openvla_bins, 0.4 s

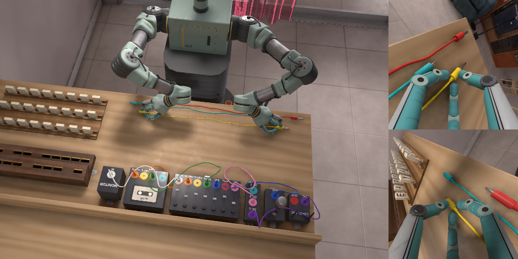R -227 -88 1766, -73 26 63, 67 44 60, 19, tips 0 -19 147, 15 7 146, -16 7 146. L 379 -16 1734, 72 41 56, 69 -30 -66, 22, tips 0 20 147, 16 -8 146, -17 -8 146. Base. Camera 1511, 1 -50 -87

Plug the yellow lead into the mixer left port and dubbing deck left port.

128 128 128 129 128 128 39 128 128 128 128 129 129 128 130 128 128 128 128 128 128 128 33 128 128 128 120 132 124 136 132 124 128 128 128
